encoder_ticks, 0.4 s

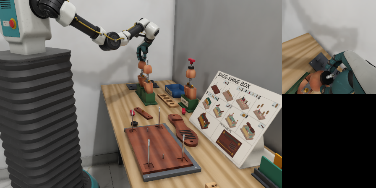R joints 50 17 61 46 -95 -61, 605 -282 255, 0 1 -100, 49 87 1, 41, tips 14 19 125, 24 75 125, 6 75 125, -10 40 66, -22 39 60. Torso joints 453. Base. Camera -699 -1090 536, 80 50 -33, 53 -85 -1
2613,2236,2739,2572,966,1351,41,14,19,125,24,75,125,6,75,125,-10,40,66,-22,39,60,453,0,0,2048

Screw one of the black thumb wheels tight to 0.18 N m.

2755,2222,2479,2560,916,1079,26,15,26,125,24,68,125,6,68,125,-10,40,65,-21,39,60,453,0,0,2048
